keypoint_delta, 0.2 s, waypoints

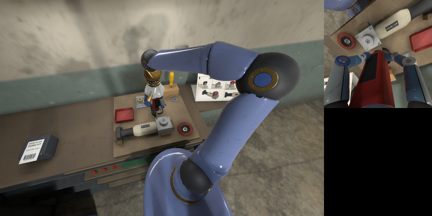R -30 482 405, 3 100 2, -69 1 72, 38, tips 0 -28 145, 19 13 144, -26 16 146. Base. Head -14 52. Camera 695, 0 78 62, 100 0 0

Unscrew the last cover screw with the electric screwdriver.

R500504501490500510510500489t500532483i466479474m539476473 B500500500 E499500
